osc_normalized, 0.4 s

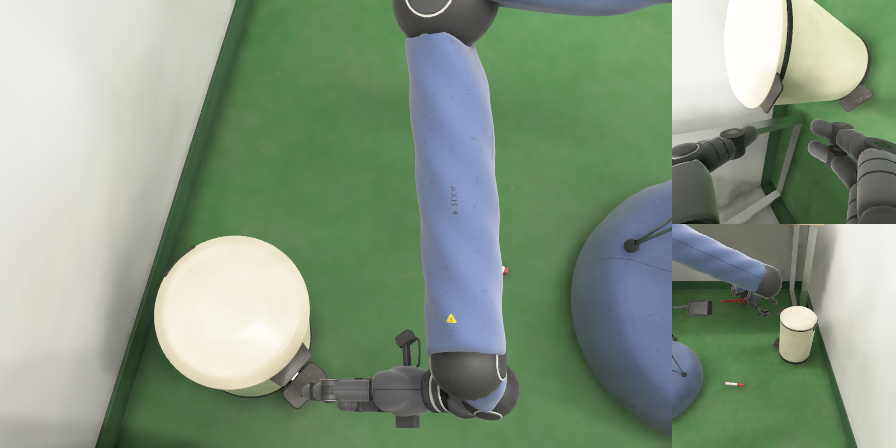R 778 -271 370, 66 -42 -62, -52 33 -79, 66, tips 0 -45 172, 15 43 173, -15 43 173. Camera 817 -241 1411, -18 -23 -96, -84 54 3

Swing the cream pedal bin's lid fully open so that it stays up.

[0.156, -0.229, -0.012, 0.000, 0.000, 0.000, 0.13, 0.000, 0.000, 0.000, 0.000, 0.000, 0.000, 0.000, 0.000, 0.000]
